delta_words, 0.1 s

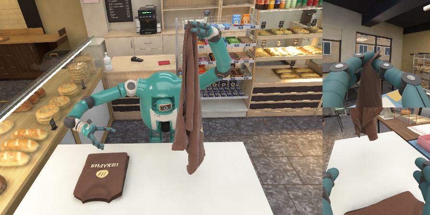R -344 774 921, 91 33 -26, -28 1 -96, 122, tips 0 -70 146, 12 69 147, -12 69 147. L 101 184 853, -55 -34 -76, -81 0 59, 0, tips 0 2 145, 12 -10 150, -12 -13 143. Base. Camera 1910, -3 54 84, 100 5 0

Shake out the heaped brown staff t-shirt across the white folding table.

R right 15 up 25 near 13 tipnear 2 ccw 1 tipright 8 close 19t500510499i500489499m500489499 L up 1 tipaway 0t500475483i500532484m500509497
